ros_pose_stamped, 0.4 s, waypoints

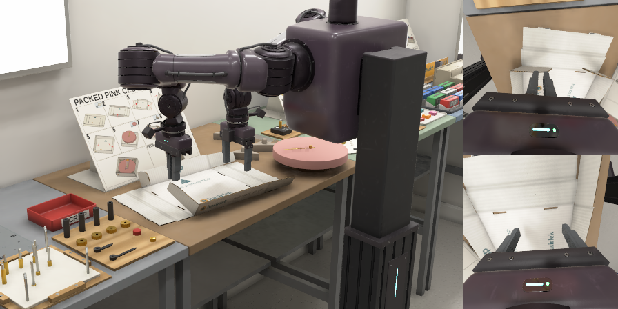R 424 3 79, -1 0 -100, -100 4 1, 88. L 403 261 110, 0 0 -100, 100 -3 0, 10. Base. Camera -1012 1342 802, 69 -64 -33, -67 -74 1
right_pose: {position: {x: 0.4244, y: 0.0031, z: 0.0793}, orientation: {x: 0.694, y: -0.720, z: -0.006, w: 0.003}}
right_gripper: {position: 0.0879}
left_pose: {position: {x: 0.4032, y: 0.2610, z: 0.1098}, orientation: {x: 0.719, y: 0.695, z: 0.002, w: 0.001}}
left_gripper: {position: 0.0096}
base: {forward: 0.0000, left: 0.0000, turn_left: 0.000}

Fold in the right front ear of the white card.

right_pose: {position: {x: 0.3521, y: -0.0701, z: 0.0782}, orientation: {x: 0.693, y: -0.720, z: -0.024, w: 0.027}}
right_gripper: {position: 0.0204}
left_pose: {position: {x: 0.4567, y: 0.1836, z: 0.1086}, orientation: {x: 0.719, y: 0.695, z: 0.001, w: -0.001}}
left_gripper: {position: 0.0784}
base: {forward: 0.0002, left: -0.0002, turn_left: 0.000}
